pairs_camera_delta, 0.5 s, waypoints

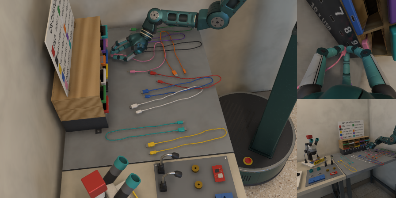R -151 -205 1465, -88 35 31, -31 -94 18, 10, tips 0 -16 152, 7 4 152, -14 8 154. Base. Camera 1058, -6 -62 -78

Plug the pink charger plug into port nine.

position x=-5 y=+0 z=+0 rotation rx=+1.8 ry=+1.0 rz=+0.3 grip=-10 thumb thumb_x=+0 thumb_y=+9 thumb_z=-4 index index_x=+0 index_y=+0 index_z=+0 middle middle_x=+9 middle_y=-5 middle_z=-4 | base forward=+0 left=+0 turn_left=+0.0
